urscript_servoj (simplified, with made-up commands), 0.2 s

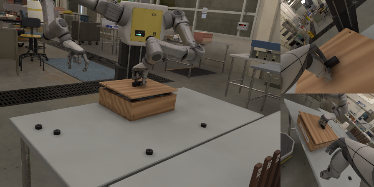R joints 81 115 -127 113 -27 31 81, 380 -480 212, 0 0 -100, 57 82 0, 69, tips 12 8 134, 26 93 136, 7 94 136, -11 44 71. L joints 61 9 -61 88 95 -91 -72, 455 -141 136, 1 0 -100, 92 39 1, 5, tips 17 -36 122, 19 -65 123, 7 -49 68, -11 -47 60. Torso joints 794. Base. Camera 1781 -657 529, -89 35 -30, 34 94 10
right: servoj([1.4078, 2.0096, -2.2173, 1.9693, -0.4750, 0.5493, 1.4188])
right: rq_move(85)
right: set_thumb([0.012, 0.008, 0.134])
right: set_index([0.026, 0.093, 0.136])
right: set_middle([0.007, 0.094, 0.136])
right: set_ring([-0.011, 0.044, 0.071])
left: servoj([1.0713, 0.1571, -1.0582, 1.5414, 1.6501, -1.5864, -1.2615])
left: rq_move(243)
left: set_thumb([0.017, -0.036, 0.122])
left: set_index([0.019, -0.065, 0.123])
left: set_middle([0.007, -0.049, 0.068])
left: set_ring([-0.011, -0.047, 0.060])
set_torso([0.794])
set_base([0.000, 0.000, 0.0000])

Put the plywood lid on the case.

right: rq_move(86)
left: servoj([1.0724, 0.1576, -1.0574, 1.5429, 1.6515, -1.5869, -1.2603])
left: rq_move(255)
left: set_thumb([0.020, -0.065, 0.108])
left: set_index([0.024, -0.040, 0.108])
left: set_middle([0.007, -0.048, 0.068])
left: set_ring([-0.011, -0.046, 0.060])
set_base([0.000, 0.000, -0.0001])
